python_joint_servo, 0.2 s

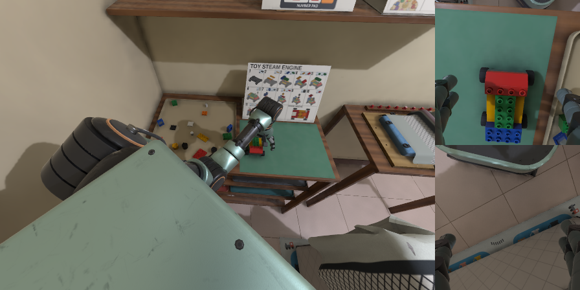R joints -29 11 64 16 -36 -23, 103 -331 522, 0 0 -100, 97 26 0, 126, tips 0 -75 146, 12 74 147, -12 74 147. L joints 24 -4 85 -3 -108 -49, 542 209 881, 2 -1 -100, -64 76 -2, 125, tips 0 72 146, 12 -70 147, -12 -71 147. Torso joints 770. Base. Head 44 56. Camera 103 49 1519, 40 39 -83, 69 -72 0
right.servo_j([-0.506, 0.191, 1.118, 0.282, -0.621, -0.397])
right.gripper.move(0.126)
right.move_thumb(0.000, -0.075, 0.146)
right.move_index(0.012, 0.074, 0.147)
right.move_middle(-0.012, 0.074, 0.147)
left.servo_j([0.425, -0.067, 1.482, -0.052, -1.891, -0.860])
left.gripper.move(0.125)
left.move_thumb(0.000, 0.072, 0.146)
left.move_index(0.012, -0.070, 0.147)
left.move_middle(-0.012, -0.071, 0.147)
torso.move(0.770)
base.move(0.000, 0.000, 0.000)
head.move(0.766, 0.975)

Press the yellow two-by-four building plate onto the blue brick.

right.servo_j([-0.507, 0.191, 1.119, 0.280, -0.621, -0.395])
left.servo_j([0.383, 0.022, 1.548, 0.032, -1.914, -0.776])
left.gripper.move(0.104)
left.move_thumb(0.000, 0.061, 0.145)
left.move_index(0.012, -0.059, 0.146)
left.move_middle(-0.012, -0.059, 0.146)
head.move(0.764, 0.975)
